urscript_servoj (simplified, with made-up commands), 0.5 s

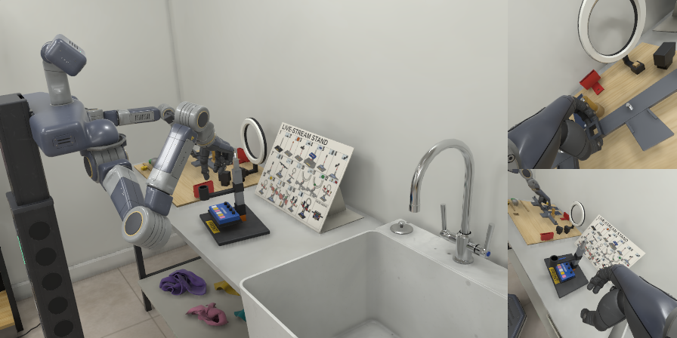R joints 87 75 -42 110 104 -103 2, 346 -330 293, -8 16 -98, 91 42 0, 35, tips 15 22 125, 23 71 125, 7 72 125, -10 41 66, -22 39 59. L joints 61 81 -90 65 79 -49 4, 621 413 87, 0 0 -100, -100 3 0, 25, tips 15 -27 124, 24 -66 125, 6 -67 125, -10 -41 57, -22 -41 52. Torso joints 538. Base. Camera -231 -1614 828, 45 82 -36, 86 -51 -8
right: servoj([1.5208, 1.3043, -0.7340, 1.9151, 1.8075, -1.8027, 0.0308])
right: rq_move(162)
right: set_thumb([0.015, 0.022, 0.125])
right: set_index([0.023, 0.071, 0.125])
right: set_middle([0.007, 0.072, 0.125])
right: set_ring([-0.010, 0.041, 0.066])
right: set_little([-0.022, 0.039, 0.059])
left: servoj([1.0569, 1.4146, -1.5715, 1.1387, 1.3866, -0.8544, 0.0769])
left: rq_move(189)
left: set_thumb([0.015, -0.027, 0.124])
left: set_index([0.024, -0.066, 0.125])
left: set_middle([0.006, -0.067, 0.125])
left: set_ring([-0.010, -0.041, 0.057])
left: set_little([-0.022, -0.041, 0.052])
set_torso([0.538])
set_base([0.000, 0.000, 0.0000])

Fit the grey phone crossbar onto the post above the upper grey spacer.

right: servoj([1.5226, 1.2993, -0.7367, 1.9176, 1.8043, -1.8018, 0.0280])
right: rq_move(160)
right: set_little([-0.021, 0.039, 0.059])
left: servoj([1.0447, 1.4874, -1.5681, 1.3249, 1.3132, -0.9220, 0.2965])
left: rq_move(229)
left: set_thumb([0.017, -0.046, 0.118])
left: set_index([0.022, -0.056, 0.123])
left: set_middle([0.005, -0.058, 0.122])
left: set_ring([-0.010, -0.043, 0.056])
left: set_little([-0.021, -0.042, 0.051])
set_torso([0.540])
set_base([0.000, 0.000, -0.0002])
